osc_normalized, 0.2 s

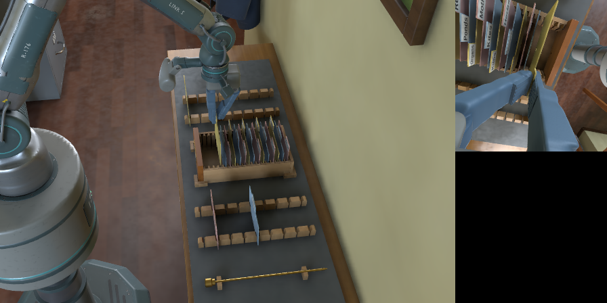R 530 47 143, -2 -4 -100, -99 13 2, 1. Base. Camera 305 -898 1041, 18 66 -73, 97 -26 1

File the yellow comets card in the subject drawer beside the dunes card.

[0.003, 0.014, -0.035, 0.000, 0.000, 0.000, 1.00, 0.000, 0.000, 0.000]
